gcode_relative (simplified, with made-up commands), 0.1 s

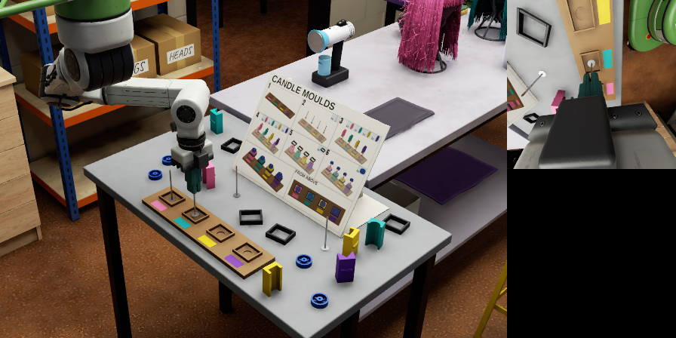R 566 32 964, 0 0 -100, -100 0 0, 3. Base. Camera -291 -1131 1944, 57 62 -54, 74 -67 0

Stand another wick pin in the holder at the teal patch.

G91 G1 X-0.1 Y0.0 Z-1.8 A0.0 B0.0 C0.0 S0.0
